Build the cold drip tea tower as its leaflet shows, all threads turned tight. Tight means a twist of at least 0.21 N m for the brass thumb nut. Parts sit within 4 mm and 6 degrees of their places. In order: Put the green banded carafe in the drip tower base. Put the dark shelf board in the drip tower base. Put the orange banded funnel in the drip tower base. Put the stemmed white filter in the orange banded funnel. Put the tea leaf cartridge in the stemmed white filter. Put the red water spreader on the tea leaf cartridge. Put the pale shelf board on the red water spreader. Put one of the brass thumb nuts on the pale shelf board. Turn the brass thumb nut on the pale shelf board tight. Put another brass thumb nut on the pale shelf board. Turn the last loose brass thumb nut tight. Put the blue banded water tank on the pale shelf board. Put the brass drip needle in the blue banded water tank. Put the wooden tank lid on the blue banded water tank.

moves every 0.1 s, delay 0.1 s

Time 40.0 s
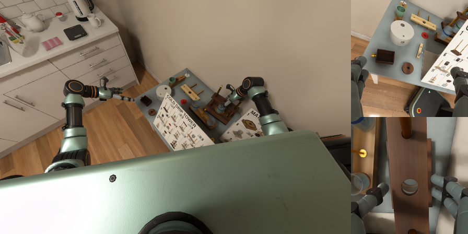C564 R582670359483597515567500574066t500459645i512541647m488541647e597610271 L422643356565567537569469435126t500575645i512426647m488426647e402614257

hold
hold
R500490499
R499480498t500497500i500502500m500502500
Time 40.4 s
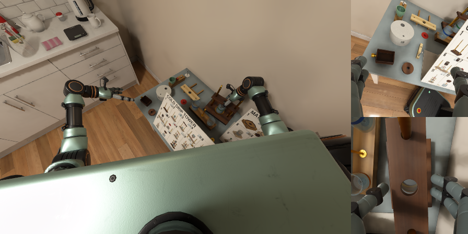C564 R582670359483597515567500574066t500459645i512541647m488541647e597610271 L422643356565567537569469435126t500575645i512426647m488426647e402614257

R497472498501501500500
R494472496501504501500
R488481493503509502500
R481494488504514503500
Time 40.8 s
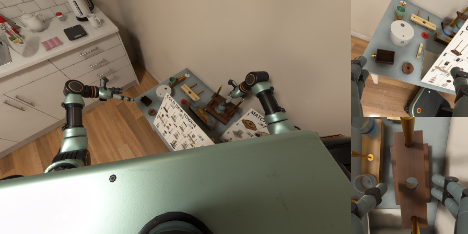C564 R581659359483597517570499571070t500456645i512543647m488542647e601608270 L422643356565567537569469435126t500575645i512426647m488426647e402614257

R475501482506517504500
R473502477506518505500
R474503467506517504500
R474505458505516504500
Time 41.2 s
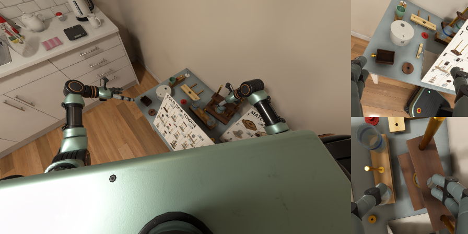C564 R571660352484594529585499552070t500456645i512543647m488543647e603609260 L422643356565567537569469435126t500575645i512426647m488426647e402614257

R477510453505514504500
R479517454504513503500
R486527466502508502500
R492534482501503501500
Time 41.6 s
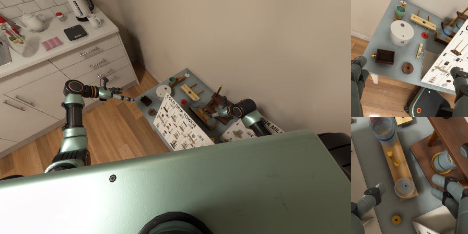C564 R561667333486591538594500534070t500456645i512543647m488543647e599612237 L422643356565567537569469435126t500575645i512426647m488426647e402614258

R497534493
R499526498
R501514499
R501504499
